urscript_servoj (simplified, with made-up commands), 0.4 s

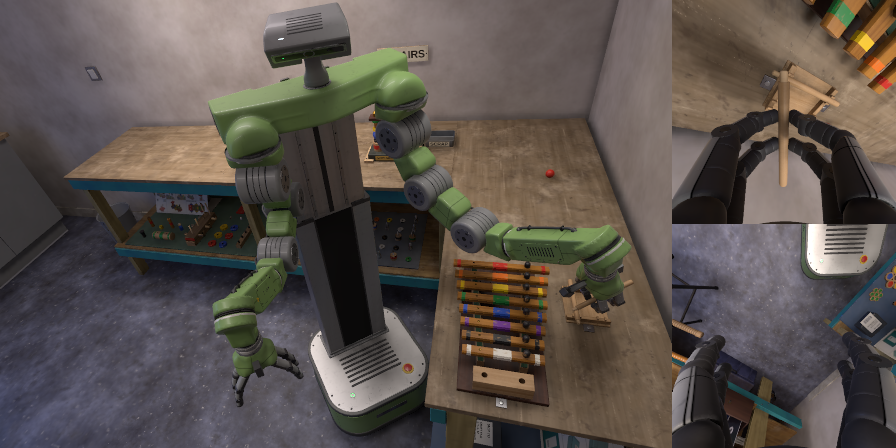R joints 28 -36 92 62 106 164 -12, 387 -361 102, 0 0 -100, 0 100 0, 126, tips 18 -74 147, 18 74 147, -18 74 147, -18 -74 147. L joints 17 31 24 64 89 154 76, 564 445 110, -10 38 -92, -97 15 17, 6, tips 19 10 146, 18 -12 146, -18 -11 146, -18 11 146. Torso joints 696. Base. Camera 963 -277 955, -75 21 -62, 38 91 -15
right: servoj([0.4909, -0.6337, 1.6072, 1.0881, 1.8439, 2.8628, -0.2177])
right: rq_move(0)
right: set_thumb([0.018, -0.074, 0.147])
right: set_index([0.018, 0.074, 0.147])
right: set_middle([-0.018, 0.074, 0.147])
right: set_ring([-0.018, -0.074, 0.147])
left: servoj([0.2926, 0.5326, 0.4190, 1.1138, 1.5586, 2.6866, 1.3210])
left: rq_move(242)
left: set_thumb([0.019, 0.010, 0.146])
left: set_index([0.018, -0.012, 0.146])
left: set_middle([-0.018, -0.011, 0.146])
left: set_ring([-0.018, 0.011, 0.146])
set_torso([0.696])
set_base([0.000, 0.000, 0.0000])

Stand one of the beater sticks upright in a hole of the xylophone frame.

left: servoj([0.1591, 0.4452, 0.5251, 1.0889, 1.4631, 2.5570, 0.9487])
left: rq_move(255)
left: set_thumb([0.018, 0.001, 0.142])
left: set_index([0.018, 0.003, 0.140])
left: set_middle([-0.018, 0.003, 0.140])
left: set_ring([-0.018, -0.003, 0.140])
set_base([0.000, 0.000, -0.0002])
